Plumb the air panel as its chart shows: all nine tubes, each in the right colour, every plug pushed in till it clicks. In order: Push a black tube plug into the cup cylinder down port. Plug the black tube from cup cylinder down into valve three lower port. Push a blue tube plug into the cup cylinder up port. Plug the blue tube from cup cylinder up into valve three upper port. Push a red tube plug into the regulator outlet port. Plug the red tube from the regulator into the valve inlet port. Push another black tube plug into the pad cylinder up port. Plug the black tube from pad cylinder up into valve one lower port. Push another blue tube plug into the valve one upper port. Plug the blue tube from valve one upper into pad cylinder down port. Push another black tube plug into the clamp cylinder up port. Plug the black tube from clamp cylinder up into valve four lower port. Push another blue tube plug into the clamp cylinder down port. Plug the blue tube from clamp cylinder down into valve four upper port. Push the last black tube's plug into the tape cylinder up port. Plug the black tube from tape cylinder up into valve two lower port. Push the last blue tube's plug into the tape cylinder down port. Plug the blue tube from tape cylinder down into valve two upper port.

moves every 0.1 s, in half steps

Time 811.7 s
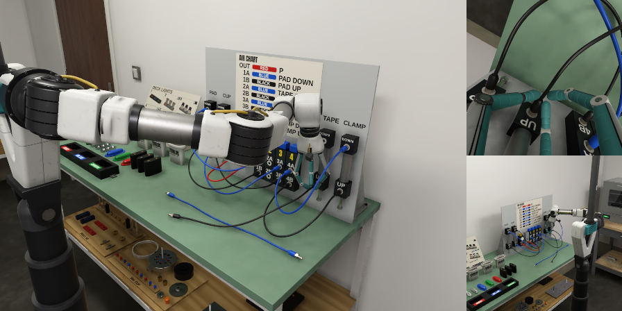C523 R569635511516597518426500568015t500485700i512507699m490508698e508560419

Rt500496500m487503502
Rt500499500i501500500m495501501
R494494498t500497500i502501500m498501500
R488476490t500496500i503502500m500501500
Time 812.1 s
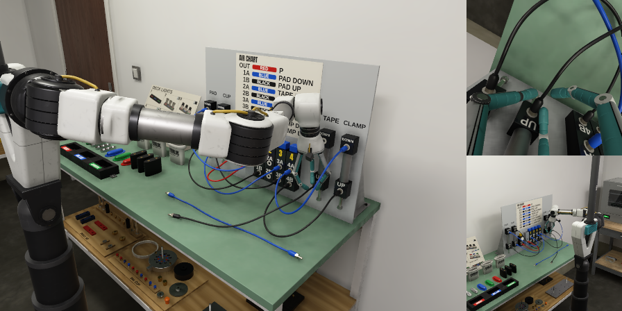C523 R569635510516597518426500567026t500481700i516509699m481510700e508560419

R480454482500498500500e502480474
R470424468502490500500t500499500m500501500e501470452
R459406459504480502500e499462436
R451404455504468504500
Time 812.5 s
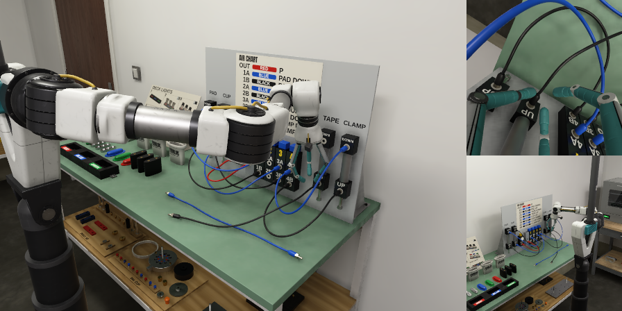C523 R564623505515597520422499562030t500479700i519511699m482511700e508556412

R443416459506458504500
R430442469506454506500
R418466479506452506500
R408490489506452506500
